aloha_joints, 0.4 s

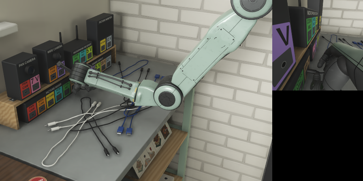R joints -8 26 73 -51 -82 115, 752 -81 22, 53 -17 -83, -13 -98 12, 8, tips 23 37 128, 24 76 130, 8 53 88, -14 48 80. Torso joints 625. Base. Camera -48 1004 707, 39 -80 -46, -90 -45 2
[-0.146, 0.455, 1.272, -0.897, -1.429, 2.005, 0.07, 0.023, 0.037, 0.128, 0.024, 0.076, 0.130, 0.008, 0.053, 0.088, -0.014, 0.048, 0.080, 0.625, 0.000, 0.000, 0.000]

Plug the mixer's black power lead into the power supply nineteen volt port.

[-0.157, 0.364, 1.508, -0.890, -1.529, 1.898, 0.06, 0.023, 0.037, 0.129, 0.023, 0.076, 0.130, 0.008, 0.053, 0.089, -0.014, 0.048, 0.079, 0.625, 0.000, 0.000, 0.000]
